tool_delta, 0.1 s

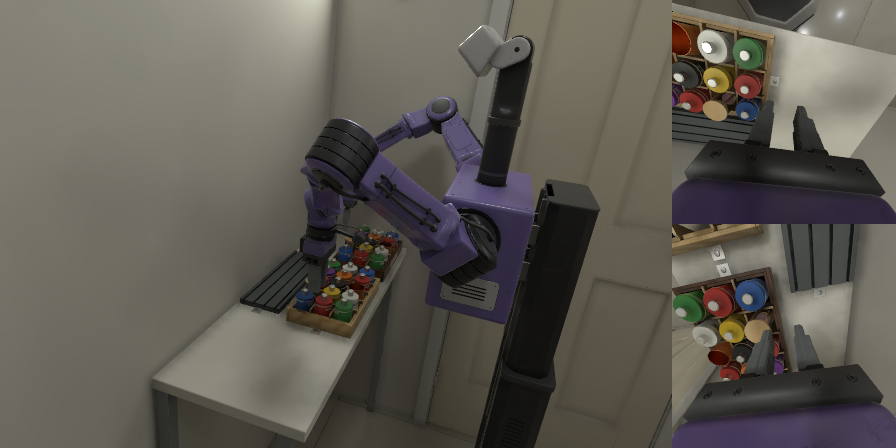R 62 553 1451, 0 100 0, -94 0 33, 30. L 2 533 986, 0 100 0, -33 0 -94, 30. Base. Camera 677, 3 36 93, 100 -9 0

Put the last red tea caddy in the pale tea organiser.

done
